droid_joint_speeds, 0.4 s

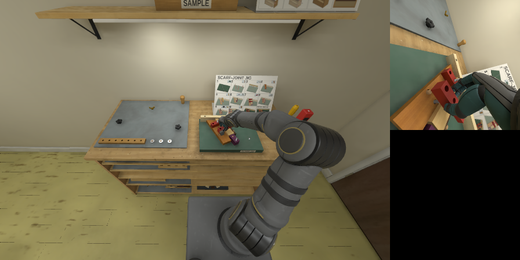R joints 43 26 46 112 -55 13 13, 547 -18 967, 12 -26 -96, 91 42 0, 19, tips 12 23 104, 20 54 105, 5 55 105. Torso joints 574. Base. Head 0 49. Camera 18 159 1544, 66 0 -75, 0 -100 0

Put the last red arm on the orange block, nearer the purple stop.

[-0.09, 0.03, -0.12, 0.02, -0.08, -0.08, 0.06, 0.95, 0.000, 0.000, 0.000, 0.000, 0.000, 0.000, 0.000, 0.000, 0.000, 0.000, 0.000, 0.000, 0.000, 0.00, 0.00]
